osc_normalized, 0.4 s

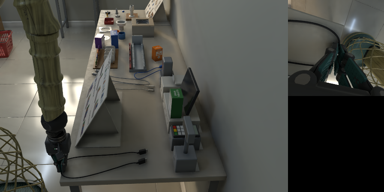R 480 -217 21, -5 1 -100, -100 3 5, 4. Base. Camera 735 -948 853, 7 81 -58, 100 -7 1

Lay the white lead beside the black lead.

[-0.179, -0.007, -0.001, 0.004, 0.049, 0.000, 1.00, 0.000, 0.000, 0.000]
